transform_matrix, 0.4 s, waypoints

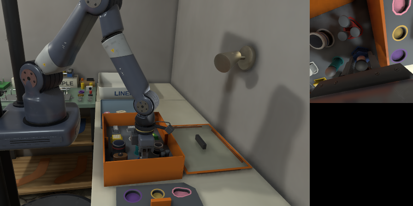R 408 -210 51, -1 0 -100, 0 -100 0, 41. Base. Camera 269 -869 533, 23 90 -36, 97 -22 7
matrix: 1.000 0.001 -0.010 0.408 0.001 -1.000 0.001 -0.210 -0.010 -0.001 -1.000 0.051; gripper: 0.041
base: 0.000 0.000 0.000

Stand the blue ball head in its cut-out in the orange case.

matrix: 1.000 0.001 -0.009 0.409 0.001 -1.000 0.000 -0.210 -0.009 0.000 -1.000 0.047; gripper: 0.030
